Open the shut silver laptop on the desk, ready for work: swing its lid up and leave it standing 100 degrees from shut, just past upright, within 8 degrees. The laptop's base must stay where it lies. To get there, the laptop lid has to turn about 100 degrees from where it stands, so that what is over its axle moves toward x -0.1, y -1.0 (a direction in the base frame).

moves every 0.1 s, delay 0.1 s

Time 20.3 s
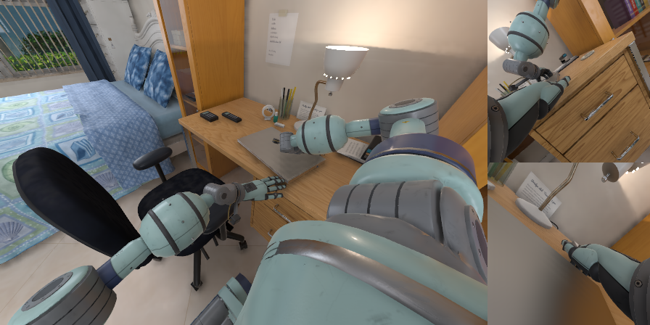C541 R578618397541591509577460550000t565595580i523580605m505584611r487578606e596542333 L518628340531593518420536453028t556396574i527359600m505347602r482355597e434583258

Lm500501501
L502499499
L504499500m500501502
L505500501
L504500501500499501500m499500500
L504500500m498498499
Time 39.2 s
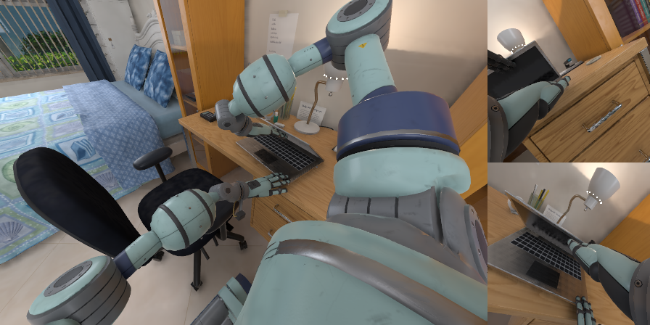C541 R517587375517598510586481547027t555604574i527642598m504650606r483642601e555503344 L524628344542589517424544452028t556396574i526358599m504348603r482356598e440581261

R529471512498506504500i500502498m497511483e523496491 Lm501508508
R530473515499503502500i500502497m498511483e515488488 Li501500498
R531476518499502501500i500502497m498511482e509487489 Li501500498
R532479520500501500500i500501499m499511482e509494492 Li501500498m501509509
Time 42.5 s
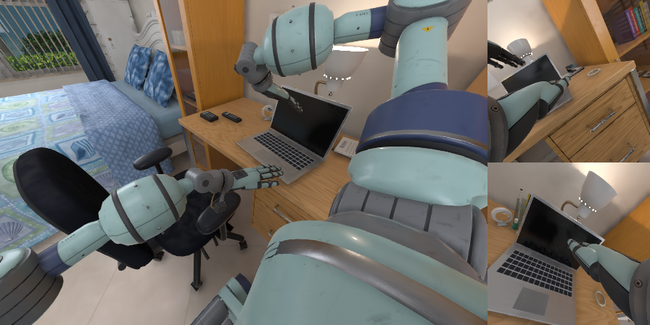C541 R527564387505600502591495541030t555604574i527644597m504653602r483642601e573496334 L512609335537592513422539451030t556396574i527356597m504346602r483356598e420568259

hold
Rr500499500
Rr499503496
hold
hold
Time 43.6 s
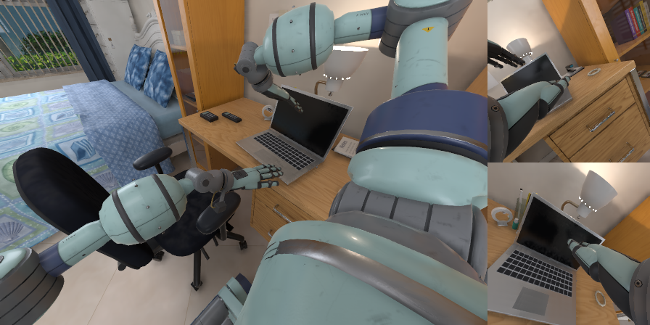C541 R527564387505600502591495541030t555604574i527644597m504653602r483642601e573496334 L512609335537592513422538450030t556396574i527356597m504346602r483355597e420568259

hold
hold
hold
hold
hold
hold
hold
hold
hold
hold
hold
hold
hold
hold
hold
hold
hold
hold
hold
hold
hold
hold
hold
hold
hold
hold
hold
hold
hold
hold
hold
hold
hold
hold
hold
hold
hold
hold
hold
hold
hold
hold
hold
hold
Rr500499500
Rr500503496
hold
hold
hold
hold
hold
hold
hold
hold
hold
hold
hold
hold
hold
hold
hold
hold
hold
hold
Rr500499500
Rr499503496
hold
hold
hold
Rr500503496
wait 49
Rr500499500
Rr500503496
hold
hold
hold
hold
hold
hold
hold
hold
hold
hold
hold
hold
hold
hold
hold
hold
hold
hold
Rr500499500
done
